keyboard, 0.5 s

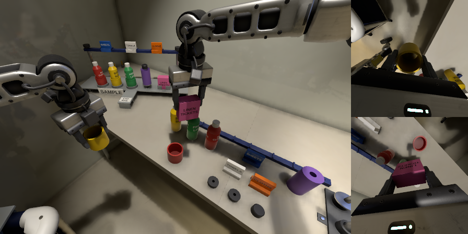R 40 268 362, 0 100 -1, -96 0 -27, 69. L -249 336 283, 0 100 0, 50 0 87, 59. Base. Head 0 42. Camera 485, 0 67 74, 100 0 0

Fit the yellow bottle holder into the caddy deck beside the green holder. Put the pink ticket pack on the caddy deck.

R> a1 x3 L> x6 B 0 0 14.7
